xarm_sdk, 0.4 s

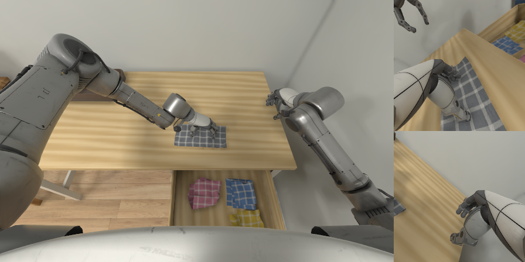R 590 -318 991, 16 2 -99, 98 14 17, 51, tips 13 17 134, 25 84 135, 7 84 135, -11 84 132. L 560 -27 836, -1 -1 -100, -3 100 -1, 89, tips 10 0 135, 25 -104 136, 6 -106 135, -11 -100 131. Base. Head 0 56. Camera 127 -1 1522, 56 0 -83, 0 -100 0
right.set_servo_cartesian([590.2, -318.4, 990.5, 170.4, -0.1, 98.0])
right.set_gripper_position(415)
right.move_thumb(13.1, 17.4, 134.1)
right.move_index(24.7, 84.4, 135.3)
right.move_middle(6.9, 84.0, 135.2)
right.move_ring(-11.3, 84.2, 131.6)
left.set_servo_cartesian([559.5, -27.0, 835.8, -179.7, -0.3, -178.1])
left.set_gripper_position(730)
left.move_thumb(10.2, 0.5, 134.7)
left.move_index(25.1, -103.9, 135.8)
left.move_middle(5.9, -105.6, 135.0)
left.move_ring(-11.5, -100.3, 131.5)
base.move(0.0, 0.0, 0.0)
head.move(0.1, 55.9)

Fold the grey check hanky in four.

right.set_servo_cartesian([590.3, -318.9, 990.3, 170.4, 0.0, 98.0])
right.set_gripper_position(414)
right.move_index(24.8, 83.9, 135.4)
right.move_ring(-11.3, 83.8, 131.6)
left.set_servo_cartesian([551.1, -24.8, 833.7, -179.7, 0.2, -170.0])
left.set_gripper_position(738)
left.move_thumb(9.4, 1.5, 134.2)
left.move_index(25.2, -104.2, 135.7)
left.move_middle(5.8, -104.6, 135.4)
left.move_ring(-11.5, -99.5, 131.5)
base.move(0.0, -0.1, 0.0)
